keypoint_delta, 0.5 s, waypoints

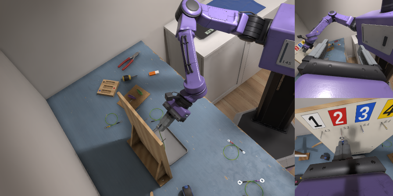R -93 886 464, -70 54 -47, -58 -5 81, 4. L 454 756 480, -56 7 83, 76 44 48, 94. Camera 2007, -14 82 56, 99 17 0

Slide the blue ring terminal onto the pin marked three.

R479500551497499503503500496 L500500500
